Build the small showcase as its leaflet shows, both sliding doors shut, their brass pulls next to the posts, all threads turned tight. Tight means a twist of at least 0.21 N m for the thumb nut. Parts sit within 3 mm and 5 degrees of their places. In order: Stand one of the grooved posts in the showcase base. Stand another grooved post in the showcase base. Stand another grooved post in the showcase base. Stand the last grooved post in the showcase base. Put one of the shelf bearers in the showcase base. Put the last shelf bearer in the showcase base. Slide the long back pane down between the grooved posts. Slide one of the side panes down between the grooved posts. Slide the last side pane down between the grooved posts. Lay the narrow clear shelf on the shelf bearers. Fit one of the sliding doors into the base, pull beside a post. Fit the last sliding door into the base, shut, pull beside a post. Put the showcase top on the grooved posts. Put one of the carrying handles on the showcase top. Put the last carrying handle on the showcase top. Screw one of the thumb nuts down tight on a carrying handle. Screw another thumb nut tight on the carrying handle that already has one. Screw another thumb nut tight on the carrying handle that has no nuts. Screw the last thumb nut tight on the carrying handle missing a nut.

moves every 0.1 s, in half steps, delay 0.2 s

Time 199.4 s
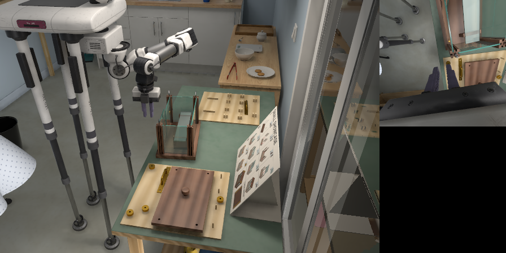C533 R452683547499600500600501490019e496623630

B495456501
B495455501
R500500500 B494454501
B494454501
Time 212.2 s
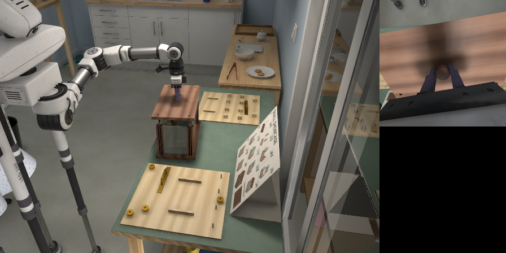C533 R486682585502600500503500600031e394632591

hold
hold
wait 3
R500496500498498500500
hold
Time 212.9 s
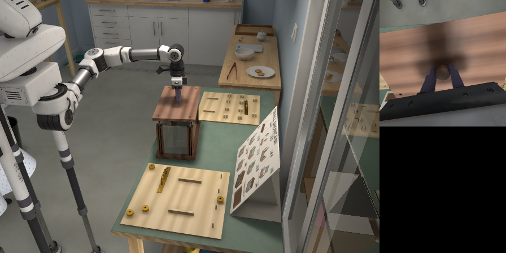C533 R486684586502600500503500600031e394633591

R500496498500500502500
hold
R500494500500500502500
hold
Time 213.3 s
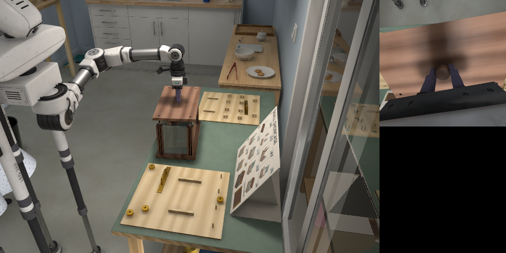C533 R486684585501600500503500600031e395633591

R500496500500500502500
R500500498
R500504498
R498506500
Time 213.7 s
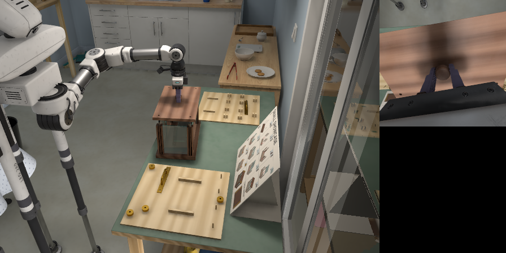C533 R486684586500600500503500600031e396633590

R498504500
hold
hold
R500496500
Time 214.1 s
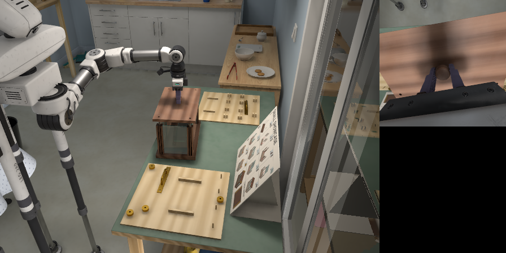C533 R486686585500600500503500600031e396634591

hold
R500498500
R500508500
R500518500
R500522500
R498520500
